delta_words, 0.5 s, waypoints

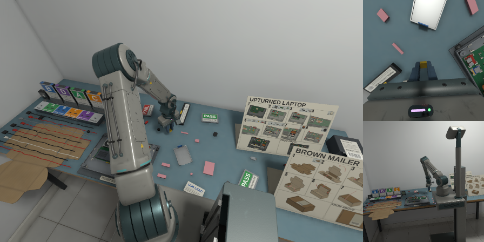R -67 746 592, 0 100 1, -76 0 -65, 17. Base. Head -74 49. Camera 815, 0 75 66, 100 0 0

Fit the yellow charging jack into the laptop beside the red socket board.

R left 104 down 5 near 89 ccw 27 close 6 B500500500
